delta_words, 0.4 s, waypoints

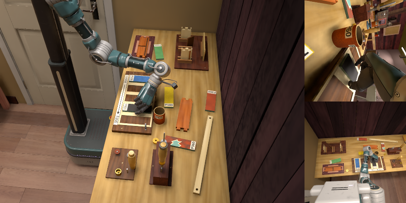R -68 1059 934, -60 79 7, -11 1 -99, 36, tips 13 12 124, 15 81 125, 6 45 63, -10 43 56, -22 42 51. Base. Camera 1094, 0 74 68, 100 0 0

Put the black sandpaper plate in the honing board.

R left 1 up 8 near 1 tipaway 0 open 2t500500501i501503500m500500500r500500500l500500500 B500500500
